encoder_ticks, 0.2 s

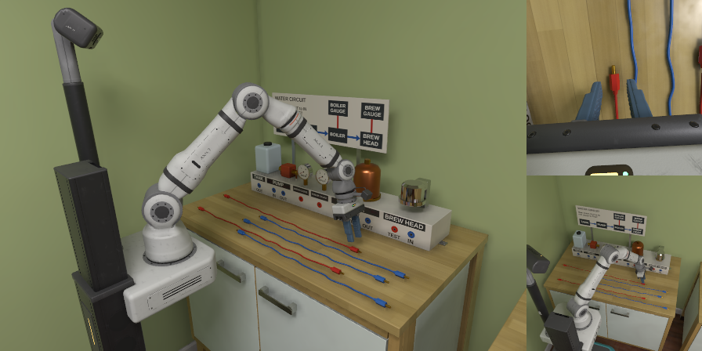R joints 31 39 97 -21 37 76, 542 -349 57, 0 -26 -97, -100 1 0, 32. Torso joints 565. Base. Camera -395 -968 652, 63 71 -32, 73 -68 -5
2402,2495,3157,1804,2473,2909,32,565,0,0,2048

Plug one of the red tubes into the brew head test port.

2401,2523,3159,1788,2446,2935,32,565,0,0,2048
